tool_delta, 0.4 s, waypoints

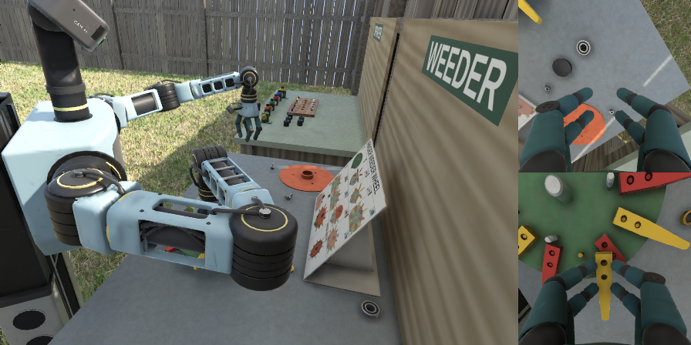R -98 514 611, 1 100 -1, 93 -1 -38, 16, tips 19 -17 130, 19 16 131, -19 16 131, -19 -16 131. L -30 422 1120, 0 100 0, -56 0 83, 31, tips 19 24 131, 19 -24 131, -19 -23 131, -19 23 131. Base. Camera 619, 1 46 89, 100 -3 0

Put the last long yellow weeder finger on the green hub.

R501465509501501484485t500510496i500483492m500485494r500515494 L500500500500500500501i500500500m500500500r500500500 B500500500
